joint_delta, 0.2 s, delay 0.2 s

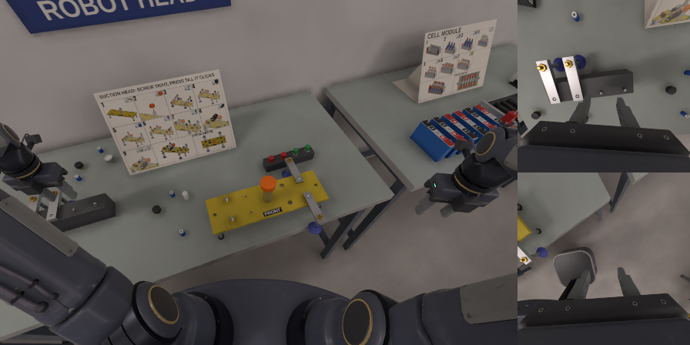R joints 17 3 -13 110 -20 58 -16, 325 -420 1068, 0 0 -100, -10 -100 0, 50. L joints 37 27 -12 80 -9 59 -35, 377 575 1008, 0 0 -100, 15 -99 0, 47. Torso joints 590. Base. Head 1 54. Camera 45 2 1594, 59 2 -81, 3 -100 0

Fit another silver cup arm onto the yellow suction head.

R500499500501499500500500 L556615488305550566536500
